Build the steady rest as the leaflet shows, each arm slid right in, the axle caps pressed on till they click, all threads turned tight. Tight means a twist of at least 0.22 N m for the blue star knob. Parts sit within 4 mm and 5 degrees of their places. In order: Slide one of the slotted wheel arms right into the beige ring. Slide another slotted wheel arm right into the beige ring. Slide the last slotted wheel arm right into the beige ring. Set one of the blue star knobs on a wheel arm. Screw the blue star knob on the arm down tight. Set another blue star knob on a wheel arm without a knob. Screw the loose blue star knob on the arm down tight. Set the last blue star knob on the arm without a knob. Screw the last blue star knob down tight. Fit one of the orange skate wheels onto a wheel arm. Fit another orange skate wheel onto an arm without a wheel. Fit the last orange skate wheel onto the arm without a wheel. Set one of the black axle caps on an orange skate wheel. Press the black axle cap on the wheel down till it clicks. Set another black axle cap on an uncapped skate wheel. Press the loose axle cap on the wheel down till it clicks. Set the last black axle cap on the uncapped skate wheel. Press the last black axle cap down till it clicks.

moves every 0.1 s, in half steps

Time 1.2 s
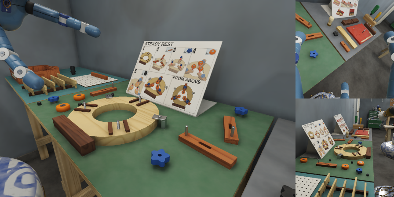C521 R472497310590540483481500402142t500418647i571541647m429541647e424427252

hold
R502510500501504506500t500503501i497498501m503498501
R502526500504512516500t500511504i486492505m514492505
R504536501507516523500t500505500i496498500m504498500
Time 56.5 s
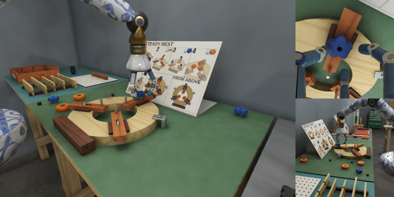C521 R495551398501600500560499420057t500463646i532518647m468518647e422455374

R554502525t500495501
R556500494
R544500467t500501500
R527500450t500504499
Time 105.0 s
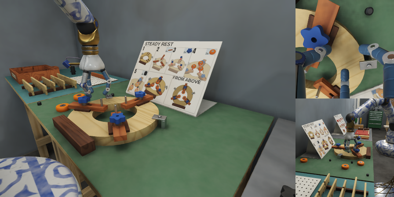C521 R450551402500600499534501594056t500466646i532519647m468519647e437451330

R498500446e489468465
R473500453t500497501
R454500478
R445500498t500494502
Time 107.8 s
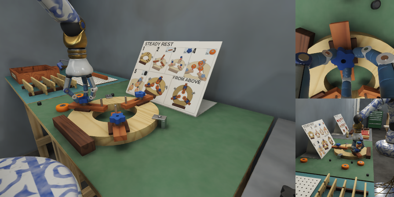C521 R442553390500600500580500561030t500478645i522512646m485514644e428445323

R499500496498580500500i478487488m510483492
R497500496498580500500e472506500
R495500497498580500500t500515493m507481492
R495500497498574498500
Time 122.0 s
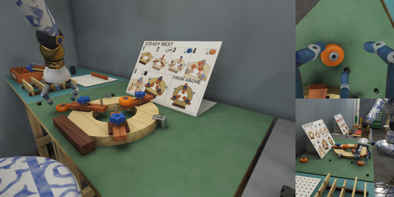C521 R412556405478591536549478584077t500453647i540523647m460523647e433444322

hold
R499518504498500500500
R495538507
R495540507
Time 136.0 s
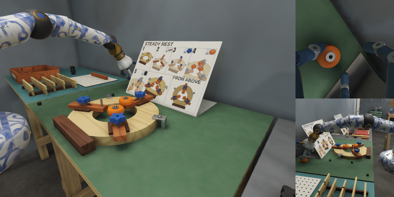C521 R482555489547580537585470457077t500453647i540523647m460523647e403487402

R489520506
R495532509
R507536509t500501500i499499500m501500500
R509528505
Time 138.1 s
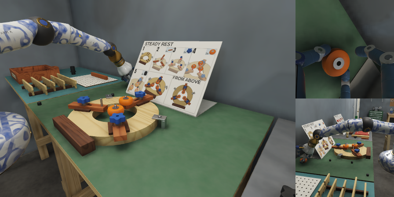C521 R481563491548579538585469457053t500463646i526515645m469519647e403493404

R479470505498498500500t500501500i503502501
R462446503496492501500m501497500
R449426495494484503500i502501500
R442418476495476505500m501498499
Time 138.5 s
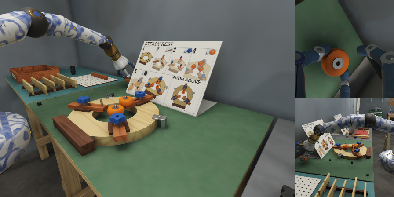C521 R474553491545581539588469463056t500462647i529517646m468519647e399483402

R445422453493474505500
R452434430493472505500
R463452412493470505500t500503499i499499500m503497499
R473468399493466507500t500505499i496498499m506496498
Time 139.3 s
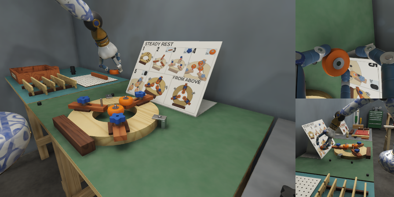C521 R460537455520585548596473507053t500463647i526515645m470519646e402442370

R498498387499462504500t500502500i502501501m501496500
R498500389501464504500i503501501m501496500
R498500389503464504500t500502499i502501500m501497499e516476429
R498500389505464503500i502501500
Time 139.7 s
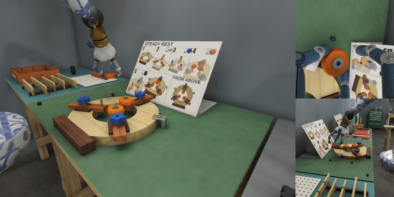C521 R459537431506585552591475532056t500462647i528516646m468519647e408435352

R498500387505466503500t500502499m502498499
R498500387504468501500t500502500
R498500387506468501500t500505499i497498499m506496499
R498502389506470501500i496498499
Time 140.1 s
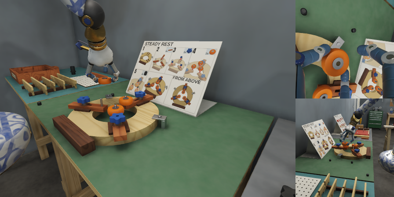C521 R458537410494584555583474550057t500462647i529517646m468519647e408432341

R501506391506474501500m506495498
R501516407506478501500i499499500m504495499
R499532439504482501500t500503499i501501500m502495499
R501532467502488502500t500502500i502501501m501496500
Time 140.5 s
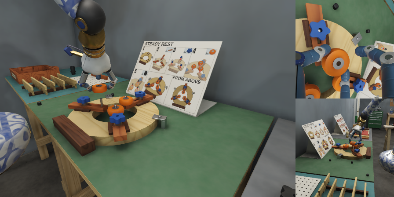C521 R457540389483580557572471563053t500463646i526515645m469519647e412432336

R502516488i503502501
R499504496t500502500m501497500
Rm502498499
hold
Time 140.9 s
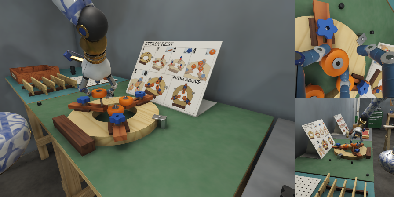C521 R457543387481580557571471565056t500462647i529517646m468518647e414433336

R504500497t500502499i501501500
R509500495498500500500
R509502495
Rt500504499i497498499m505496499
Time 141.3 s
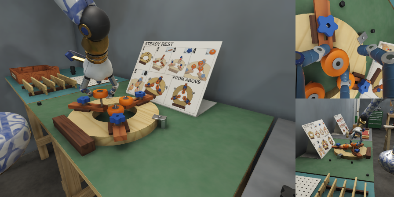C521 R458543386481580556571472565057t500462646i529517646m468519647e415433336

Rt500506499i496497499m506496499
R500498498i496497499m506495498
hold
R500502500t500503500i500501500m503495499
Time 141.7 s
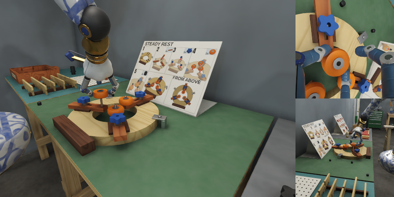C521 R458543386481580556571472565052t500463646i526515645m470519646e415433336

R500508500498500498500t500502500i502501501m502495500
R500514500i503502501m501496500
R500516500m501497500
R500522500t500502499i502501500
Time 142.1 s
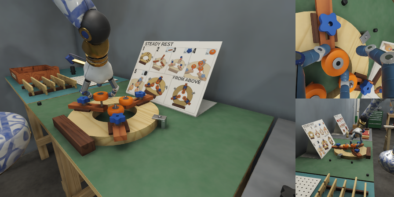C521 R458546386481581555570472565055t500462647i528516646m468519647e416434336

R500528500i502501500m502498499
R500528500
R502524500t500502500
R500516500t500505499i497498499m505496498
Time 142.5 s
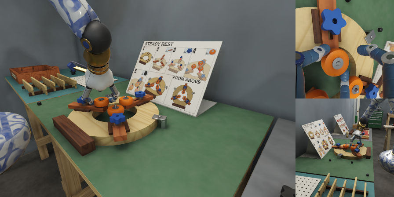C521 R458551386481581555570472565057t500462646i530517646m468519647e420436338

R500508500t500506499i496498499m506495498
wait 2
Rt500504499m504495499
Rt500502500i501500500m502498500
Rt500501500m501500500
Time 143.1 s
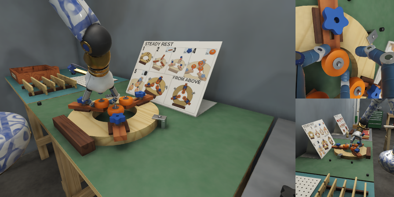C521 R458552386481581555570472565054t500462647i526515645m469519647e421437338

Rt500499500i501501500m499500500
Rt500498500i502501500m499501500
Rt500497500i503502500m498501500
Rt500497500i503502500m497501500
Rt500492500i510506501m493503500
Rt500494500i510506501m493503500
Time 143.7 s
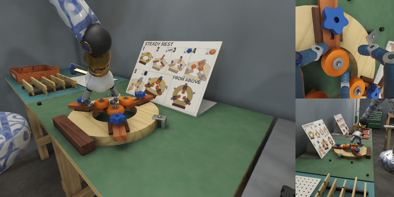C521 R458552386481581555570472565066t500456647i533519646m464521647e421437338

Rt500496500i509505501
hold
hold
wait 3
R499482508500502500500t500502500i498499500m502498500
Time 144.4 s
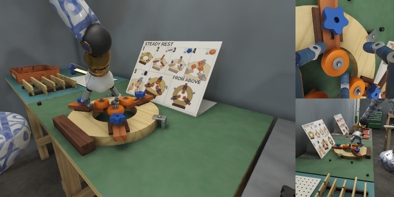C521 R458552386481581555570472565075t500454647i539523646m461523647e421437338

R497466519498504500500t500505499i494497499m506496499
R493468535496510501500t500504500i497498500m503498500
R491480548492514501500t500504500i496497500m504498500
R490490556492516501500t500501501i499499501
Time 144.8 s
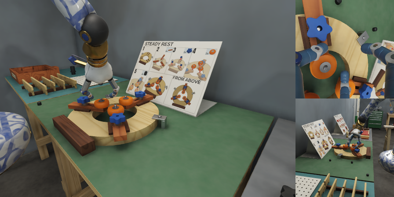C521 R457547393485583554575474561067t500458646i535520646m464521646e415434339

R490496558492518501500t500501500i498499500m502499500
R490498558492520501500t500505499i494497499m506496499
R490500556492522501500t500505500i496498500m504498500
R488500556492522501500t500505500i496498500m504498500
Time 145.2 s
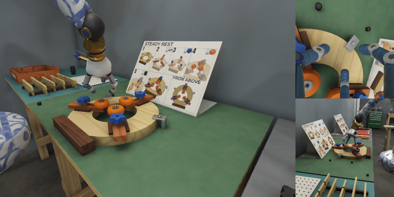C521 R456546404490586551582478553059t500461646i532519646m468519646e412434344

R490500556492524499500t500504501i497498501m503498501
R492500556492524499500t500505500i497498500m503498500
R490500556494524501500t500502500
R490504558494524501500t500505498i494496498m506496498
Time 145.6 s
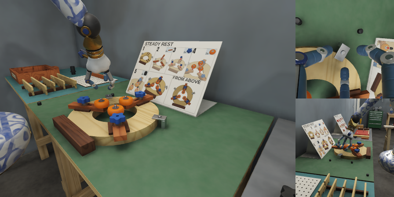C521 R454547418500589546591481537049t500467647i528516647m472516646e408434350

R494510557494522499500t500505500i496498500m504498500
R496514557496522499500
R497518553496522499500t500503501i498499501m502499501
R501526548496522499500t500504500i497498500m503498500
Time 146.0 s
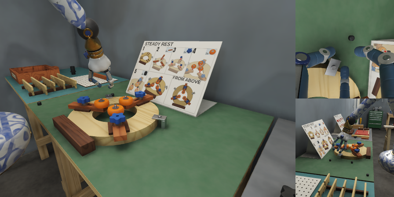C521 R453550430507591542596482522040t500472647i524514646m476514646e406437359

R505532548497520496500t500501500i499499500m501499500
R506536542497518496500t500505498i494497498m505497498
R507534533498516498500t500501500i499500500m501500500
R505522520t500503499i496498499m504498499
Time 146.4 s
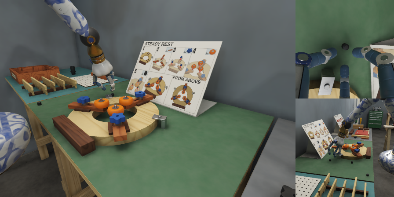C521 R455557439514591538598481510032t500476645i520512646m479512645e405443370

Rt500500501i500500501m500500501
Rt500501500i498499500m502499500
Rt500503500i496497499m504498499
R502502502t500500501i501500501m499500501
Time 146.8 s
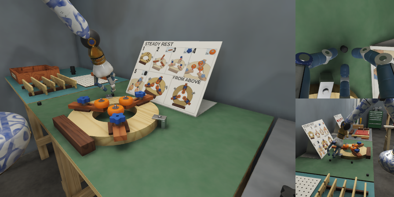C521 R455558439515591538598480509029t500477646i519511646m481511646e405444371

R506516511502500498500i502501501
R511530523501500496500
R512534527t500499500m499501500
R509530523t500502500i498499500m502499500
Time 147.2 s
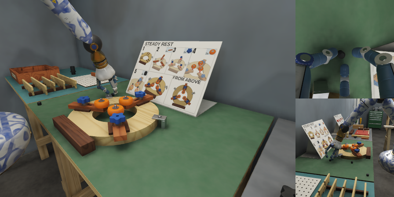C521 R457563443516591538597479509031t500476647i521512647m479512647e407448375

R506518511502502500500t500504498i495497498m505497498
R500506502t500503500i498499500m502499500
R497502496t500502499i499499499m501499499
R497500496t500503499i496498498m504498498
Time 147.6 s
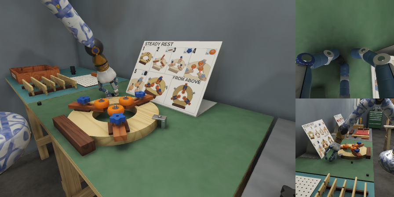C521 R457566444517591539597479508025t500480646i518510646m482510646e409450377

Rt500499500i500500501m500500501
Rt500502499i496498499m504498499
R500500500t500502500
Rt500503501i498499501m502499501
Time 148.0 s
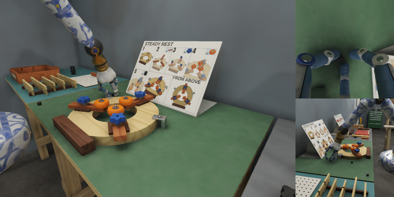C521 R457566444517591539597479508019t500481645i515509645m485509645e409450376

Ri498499501m502499501
Rt500497501m497501501
Rt500501499i499499499m501499499
Rt500504498i496498497m504497497
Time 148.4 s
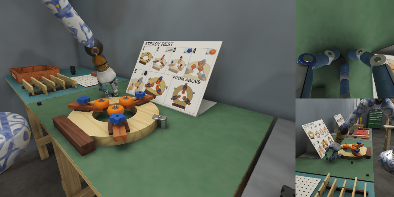C521 R457566444517591539597479508018t500482646i513508646m485509646e409450376

Ri496498498m506496498
Rt500505499
hold
hold
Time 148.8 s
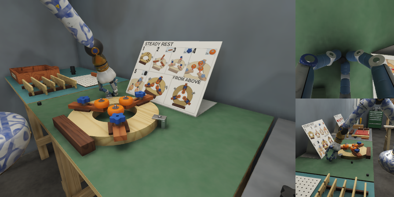C521 R457566444517591539597479508013t500484646i510506644m487509646e409450377

hold
R502478498m503495498
R501452494500504500500
R504428483500510500500
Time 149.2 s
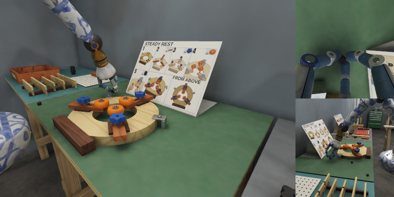C521 R457559443518590539597478506013t500484646i510506644m487509646e406447375

R512416470498516500500e448462475
R521418451498522502500e453462466
R529430433498524502500
R537450418498526502500
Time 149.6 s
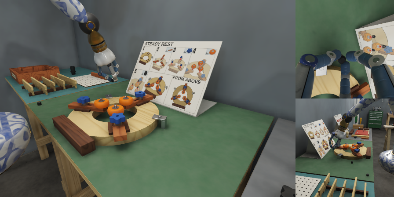C521 R462543432523591536597479491013t500484646i510506644m487509646e398439367

R540468411500528500500
R541484407500528500500
R543494405500528500500
R545500403500528500500
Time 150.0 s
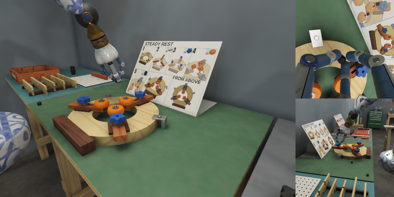C521 R471539412530590531593480471013t500484646i510506644m487509646e397434358

R543502405502526500500
R543504407502524500500
R540510411502522500500
R527522437502516498500
